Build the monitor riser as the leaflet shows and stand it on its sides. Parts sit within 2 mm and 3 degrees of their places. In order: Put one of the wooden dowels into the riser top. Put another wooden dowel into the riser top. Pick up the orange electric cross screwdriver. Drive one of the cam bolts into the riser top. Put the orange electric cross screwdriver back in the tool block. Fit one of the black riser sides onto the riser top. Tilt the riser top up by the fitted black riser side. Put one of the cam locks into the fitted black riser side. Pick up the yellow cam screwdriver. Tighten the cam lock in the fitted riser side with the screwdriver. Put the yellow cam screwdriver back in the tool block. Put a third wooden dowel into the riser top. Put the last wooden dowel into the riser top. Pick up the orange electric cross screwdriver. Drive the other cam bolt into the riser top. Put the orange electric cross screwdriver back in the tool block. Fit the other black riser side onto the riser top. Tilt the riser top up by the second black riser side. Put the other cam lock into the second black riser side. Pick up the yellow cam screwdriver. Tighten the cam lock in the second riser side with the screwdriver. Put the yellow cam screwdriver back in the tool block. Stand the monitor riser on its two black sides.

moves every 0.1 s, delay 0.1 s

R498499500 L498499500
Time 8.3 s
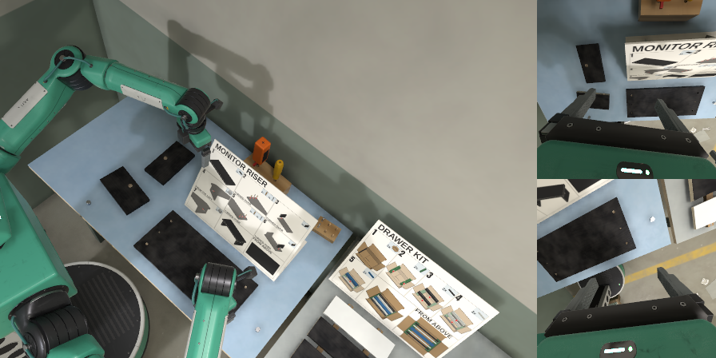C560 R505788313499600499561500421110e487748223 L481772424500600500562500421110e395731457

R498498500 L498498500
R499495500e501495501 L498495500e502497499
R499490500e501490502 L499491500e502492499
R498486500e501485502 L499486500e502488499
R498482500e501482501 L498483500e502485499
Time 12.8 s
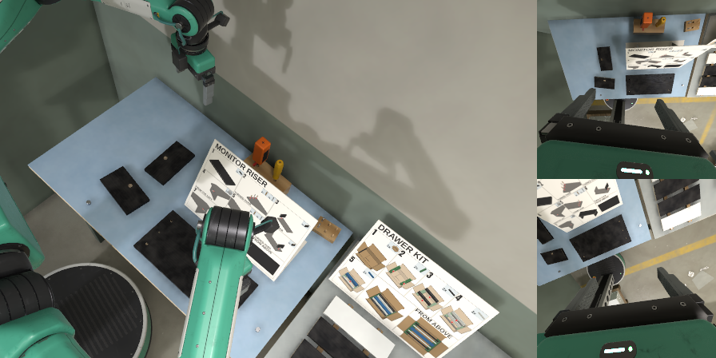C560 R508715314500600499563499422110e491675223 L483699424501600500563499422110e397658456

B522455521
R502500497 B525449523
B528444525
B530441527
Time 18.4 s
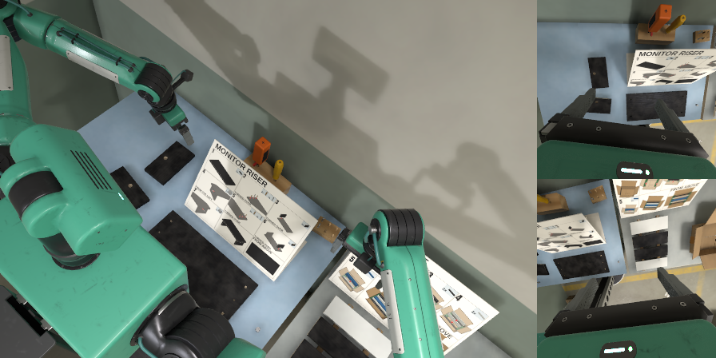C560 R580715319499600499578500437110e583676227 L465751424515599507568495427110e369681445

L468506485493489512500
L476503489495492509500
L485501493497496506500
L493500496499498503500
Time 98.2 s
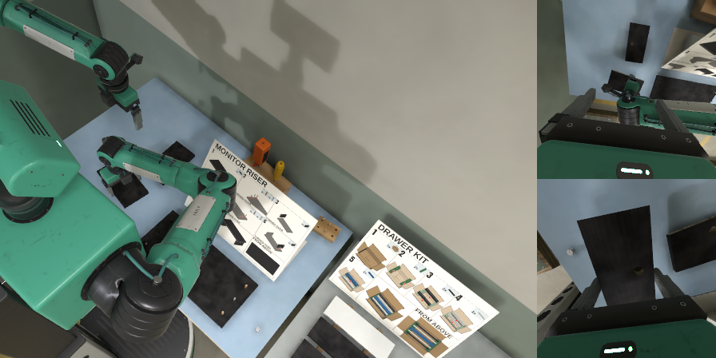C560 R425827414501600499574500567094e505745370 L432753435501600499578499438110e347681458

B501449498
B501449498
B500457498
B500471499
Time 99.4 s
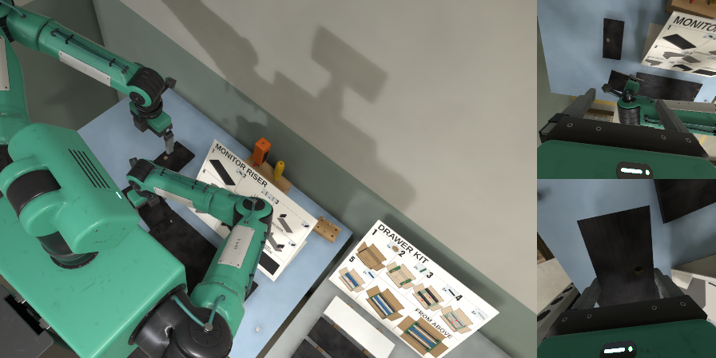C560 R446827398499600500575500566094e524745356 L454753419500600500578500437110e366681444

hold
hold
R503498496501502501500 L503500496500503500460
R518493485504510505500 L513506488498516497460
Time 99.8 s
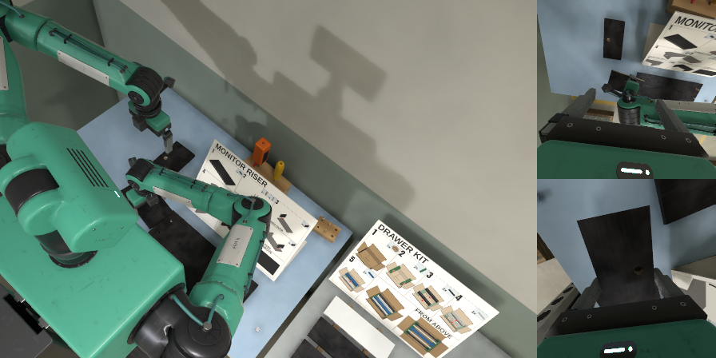C560 R445827398499600500576500566094e524745356 L453753419500600500577500436095e366681444

R533489474506518509500 L523512480496530493460
R541487468507522511500 L528516476496537491466
R541487467506523512500e560506453 L529516475497538490500e521509507
R539486468505523513500e556506447 L527516476498538489500e522509506
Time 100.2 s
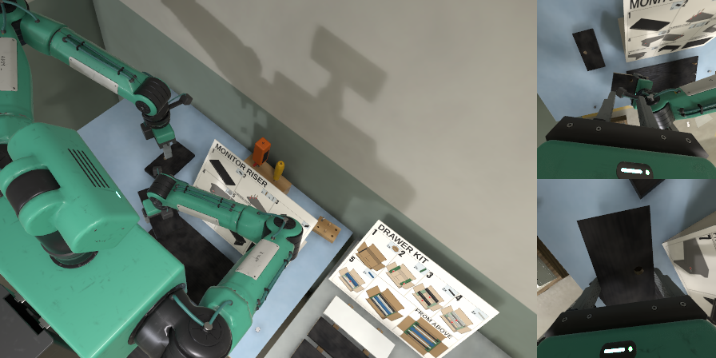C560 R459823388488599510589506545094e543747345 L463759412509599493543490410040e372684446

R539486468504523514500e553506439 L525515476499538488500e522511505
R540487468503523515500e548506433 L526515476500537487500e522514505
R540486468502522515500e543502428 L527515476501537486500e523514504
R541486467502522516500e538497424 L528516476502537486500
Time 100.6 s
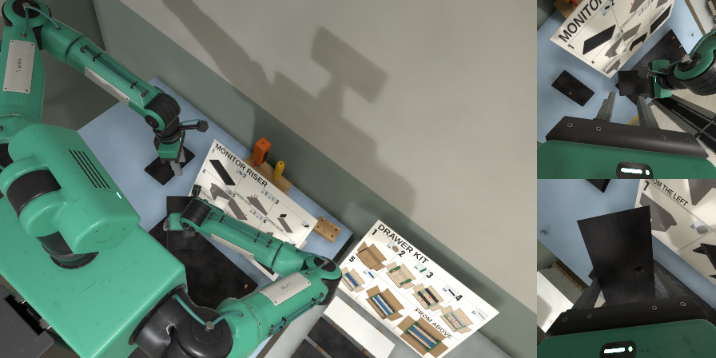C560 R478816374471593523596527509094e571750312 L476767402521596483480488403040e384690450

R540486467501521516500e532493422 L527515476503537485500
R540487467500521517500e526489421 L527515476504536484500
R540486468500520518500e521482422 L526515476505535483500
R540485468499519518500e516475425 L526515477506535482500
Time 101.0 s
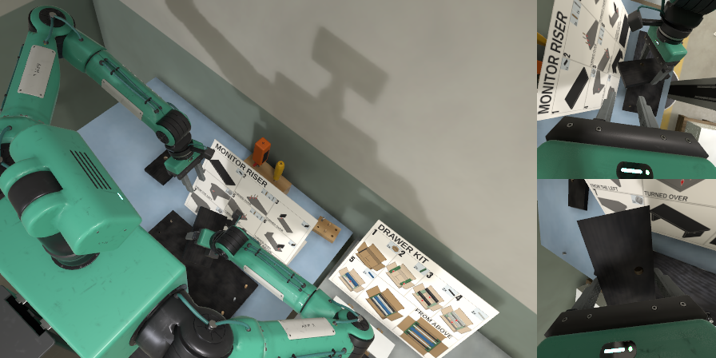C560 R496811361458584534584550480094e584745279 L488774392531592475431503427040e395696451

R539485468498519519500e511469430 L526515477507534481500
R539486468497518520500e508463437 L527515477508534480500
R536487470497516518500 L526515478508533480500
R524491481498510511500 L526515478509532479500
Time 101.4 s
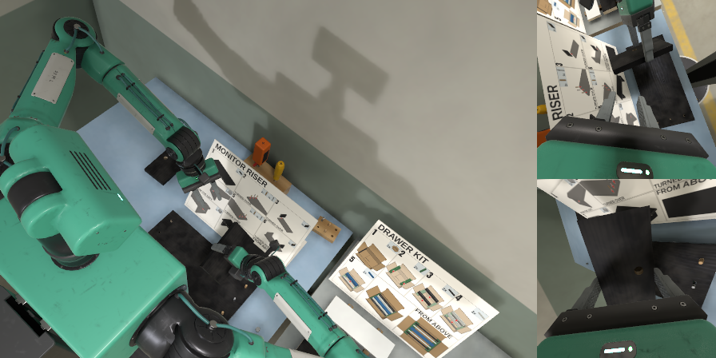C560 R513805348446572543559569458094e588731251 L500780383541585467410532471040e406703450

R508496494500504504500 L525515478510531478500
L524515478511530477500
R498499501 L525515479512530476500e530510493
L525514478513529476500
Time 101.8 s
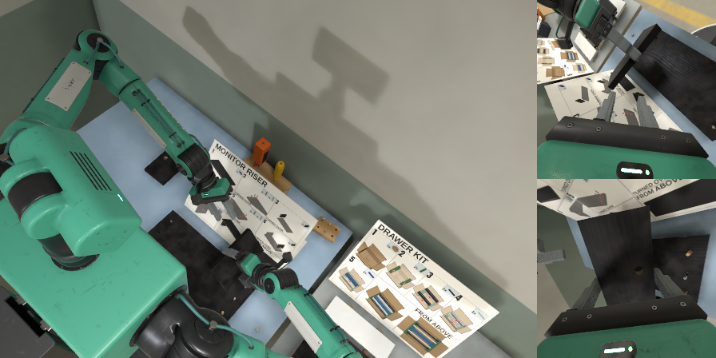C560 R516804347445571545555571456094e588729247 L512788374550576460423561519040e417709448

L524512479513526478500
L514508486508516486500
L504503495503506494500
hold
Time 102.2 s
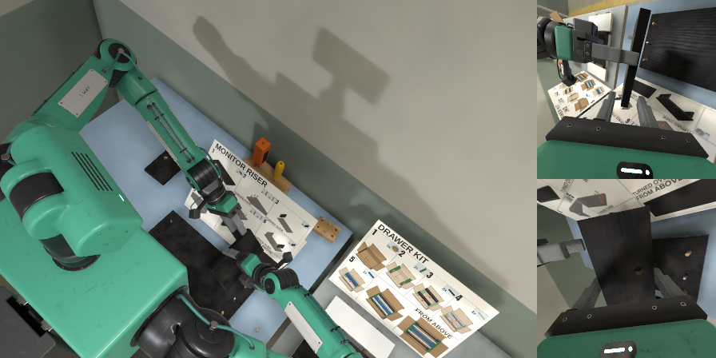C560 R516804346445571545555571456094e588729247 L519791368554571456445570545040e426711446

hold
hold
hold
R498499500
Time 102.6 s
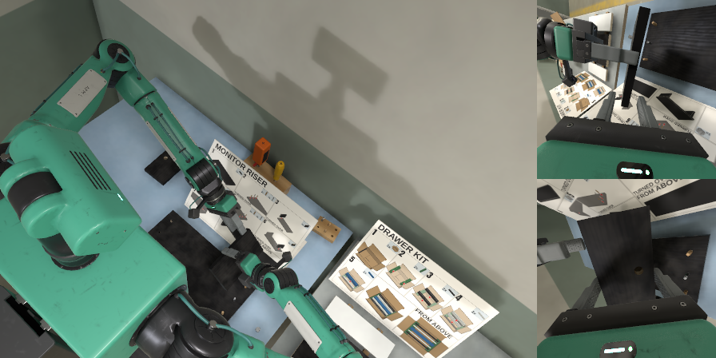C560 R516804346445571545555571456094e588729247 L519791368555571456445571545040e425712446

hold
hold
hold
R498499500 L508513493
L518527486
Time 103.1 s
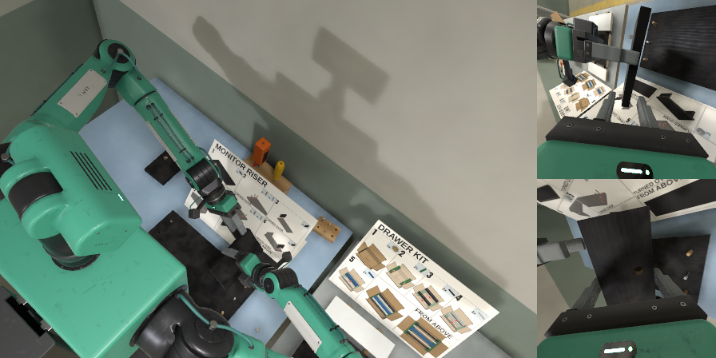C560 R515804347445571545555571456094e588729248 L519791368555571456445571544040e425712446

L522533480
L522530480
L518524483
L512517488
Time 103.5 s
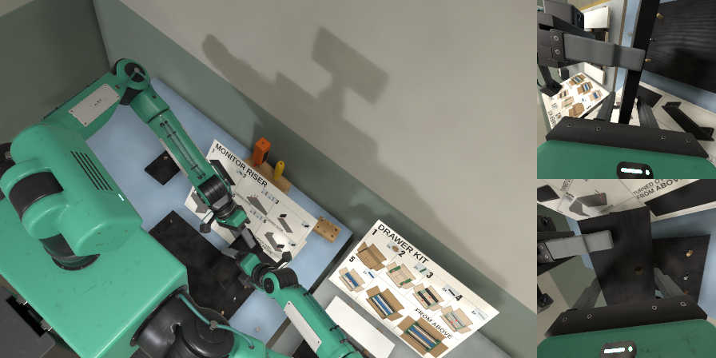C560 R515804347445571545555571456094e588729248 L528804362555571455445570545040e435724440

L505508494
hold
hold
L498499500501500499460
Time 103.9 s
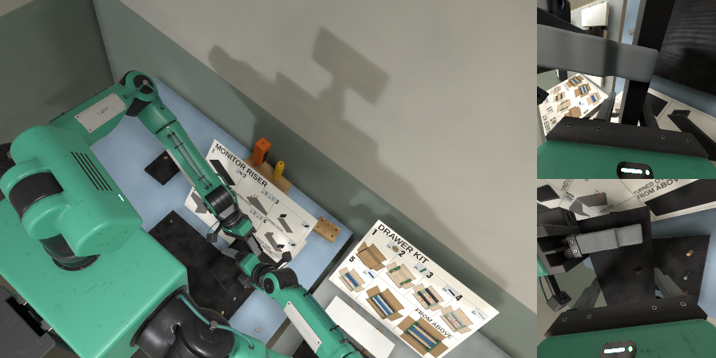C560 R515804347445571545555571456094e588729248 L532809359555571456445571545040e439728437

hold
L498500500500500500500
hold
hold
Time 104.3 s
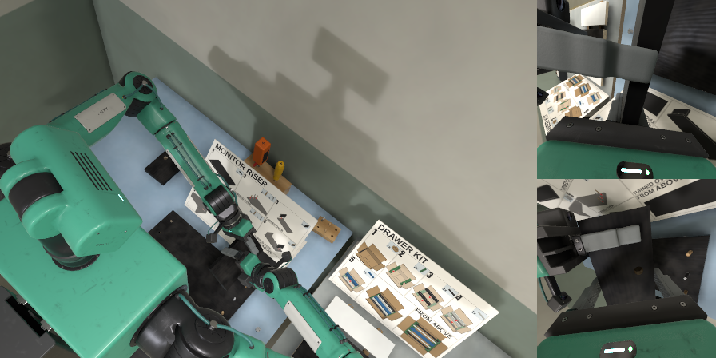C560 R515804347445571544555571455094e588729248 L532809359555571456445570545016e439729437

hold
hold
R498498500500500500516
hold
hold
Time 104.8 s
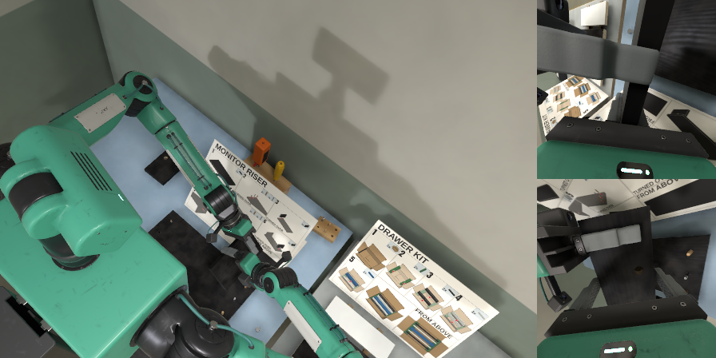C560 R515804347445571544555571455110e588729248 L532809359555571456445570545016e439729437

L499498499
R500497498
R511485489
R523472479
R532473470
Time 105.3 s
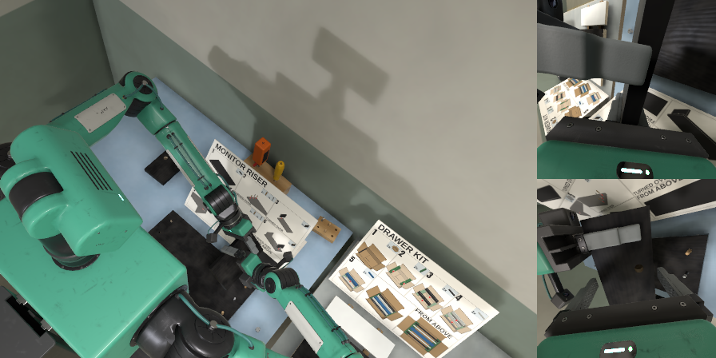C560 R519800344445571545555571455110e587723241 L532809359555571456445571545016e439729437

R534483466499500499500 L497500497501500501500
R535494463495500494500 L496506491507500508500
R531504460489499488460 L495513483512500515500
R525515457483499480460 L495515480515500518500
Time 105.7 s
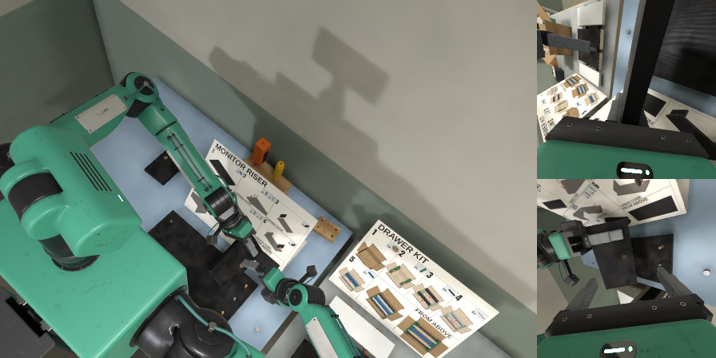C560 R532794331448574543557567453110e584713228 L531810357552575459442566548016e442728436

R521522454477500474460 L494514480515500519500
R519525452473501469460 L492514480516500519500
R518525453472501467460 L492514480516499519500
R513516469481501475460e508514518 L492515480516499520500
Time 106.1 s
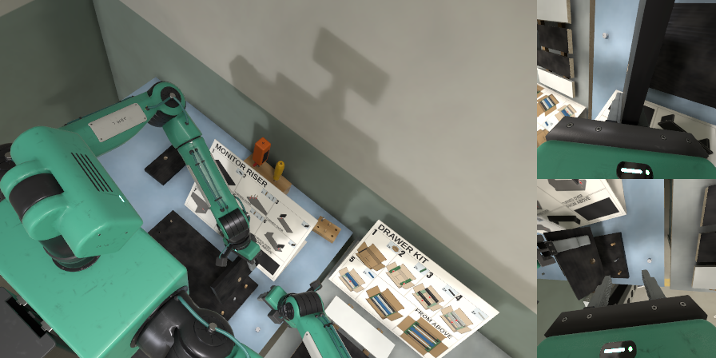C560 R544804309484598511576520438035e583712226 L530818348525595480427532560016e467722420

R505506488492500488474e505506511 L493515481516500519500e536508454
R501500498 L494518485512500514500e519523464
R498499500 L496521490506500508500e504533477
R497499501500500500500 L497516497502500503500e498524489
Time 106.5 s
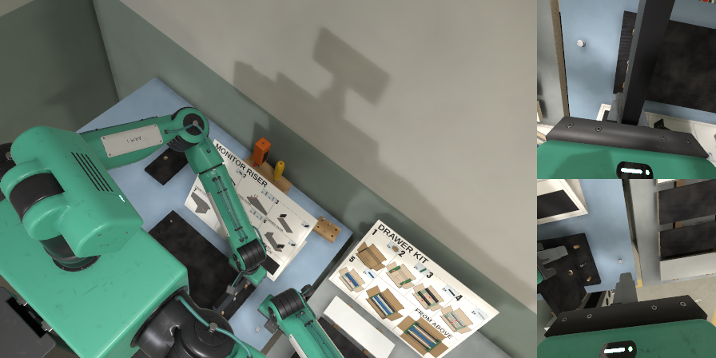C560 R547807304500600500578500437000e584713228 L528824341503600498422503563016e476726407

Le498510497
hold
L499499499500500500500
R498499499
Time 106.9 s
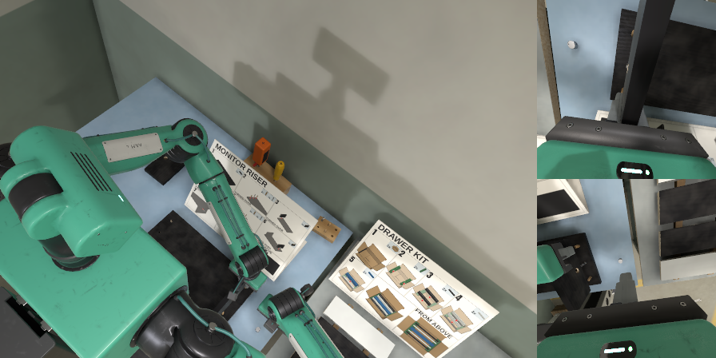C560 R547807304500600500578500437000e584714229 L527829340500600500422500563016e476732404

R484499500 L501498499
R467499501 L504497500e498507498
R462499511500501500500 L504499500500501500500e495512499
R467499522 L500503500e494513499
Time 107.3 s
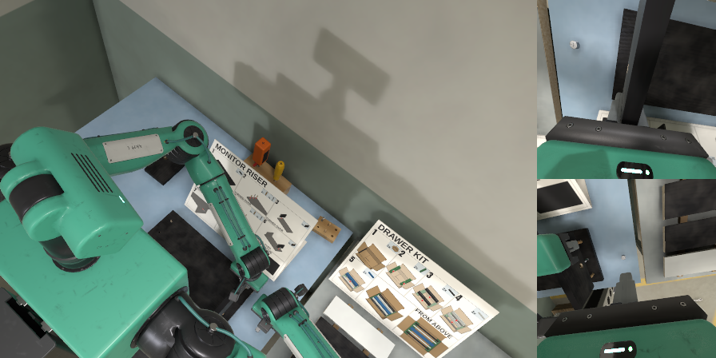C560 R538806304500600500578500437000e586719235 L529829340500600501422499563016e475734404

R470499525 L499505500
R467499521 L499505500
R464499515 L499504499
R463499510e498527537 L498504499
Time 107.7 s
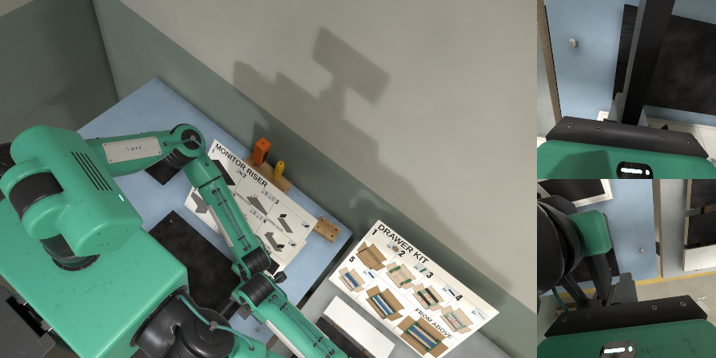C560 R527806313500600500577500436000e588728247 L529831340500600501423499563016e474737403

R466502508e497524534 L498504499
R470505506 L498504499
R479509502 L499505499
R488512496 L498507499500500499500
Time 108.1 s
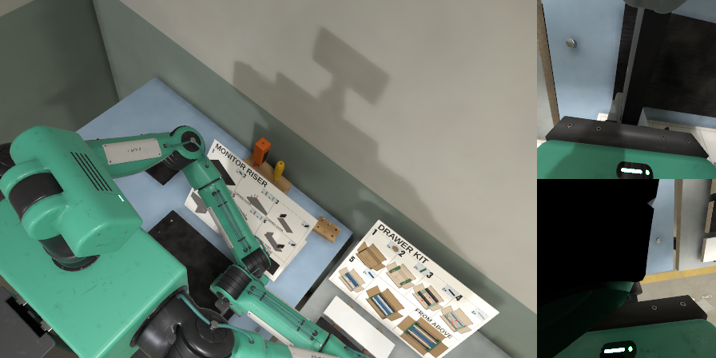C560 R513807316500600500577500436000e586740262 L529833340499600500422499563016e474738402

R495509494
hold
R499500500
hold
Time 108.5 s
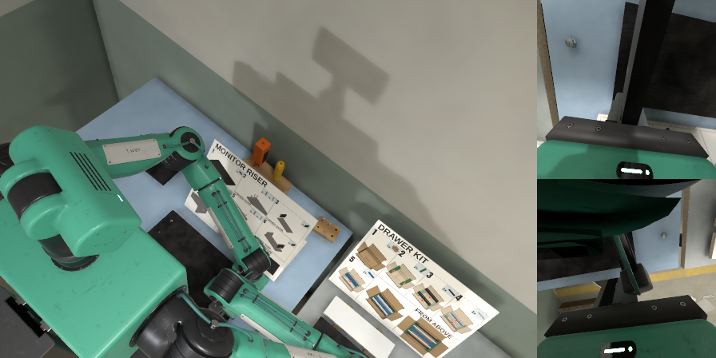C560 R510811315500600500577500436000e584743262 L529833340499600500422499563016e474739402

hold
R499504500 L498507499
R499511500 L499510499
R499512500 L499512499
